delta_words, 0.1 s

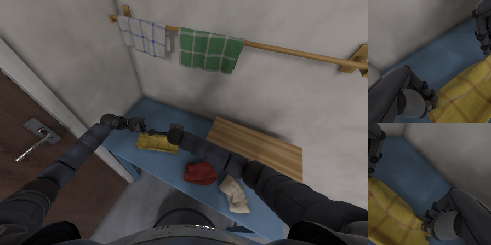R -68 655 409, -14 99 4, 6 -3 100, 0, tips 15 39 125, 21 51 126, 4 49 126, -12 47 122, -28 49 110. L -230 656 449, 16 99 -4, -43 4 -90, 0, tips 15 -39 125, 22 -47 125, 4 -49 126, -13 -47 122, -28 -49 109. Base. Head 0 52. Camera 720, 0 79 61, 100 0 0

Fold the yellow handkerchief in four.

R left 1 up 5 near 4t502518493i499490496m500496498r500501500l500500500 L left 1 up 5 near 4 tipaway 0t502483494i498508497m501506497r500500500l500500500 B500500500
